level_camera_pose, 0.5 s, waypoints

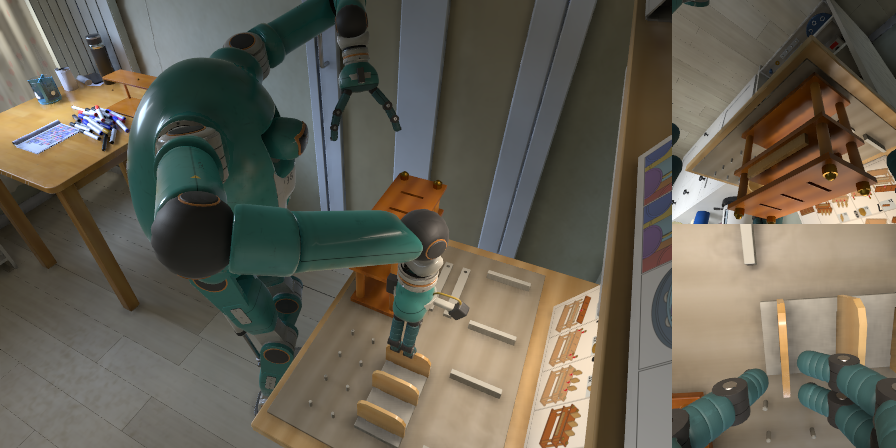R 96 647 433, -2 100 -4, -48 -4 -87, 18, tips 0 -19 146, 12 16 146, -12 16 146. L 43 502 900, 10 87 -49, 99 -3 15, 126, tips 0 75 145, 12 -74 146, -12 -74 147. Base. Camera 753, -3 66 75, 100 5 0
R524662358498600496452496413018t500500500i500500500m500500500 L511626475510587451599497515126t500500500i500500500m500500500 B500500500

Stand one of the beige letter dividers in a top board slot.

R524664358498600496453496412020i500502500m500501500
